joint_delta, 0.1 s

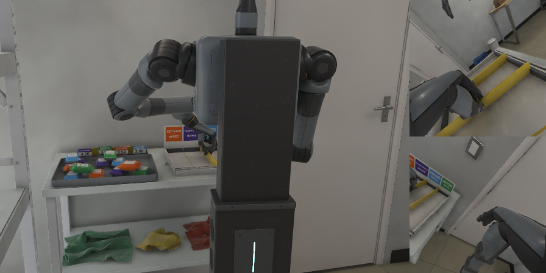R joints 9 -3 14 143 3 -114 -10, 424 -316 252, 0 0 -100, 100 0 0, 96, tips 17 -13 122, 29 106 123, 6 107 125, -18 107 121. L joints 40 42 -53 94 84 -54 -43, 539 43 47, 0 -8 -100, -9 99 -8, 2, tips 17 -37 124, 24 -55 125, 6 -55 125, -14 -43 56. Torso joints 759. Base. Camera -1057 233 511, 97 -10 -24, -10 -99 2

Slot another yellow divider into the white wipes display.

L503510506518499493516503t500501499i500497500m500497500r500500500 B500500500
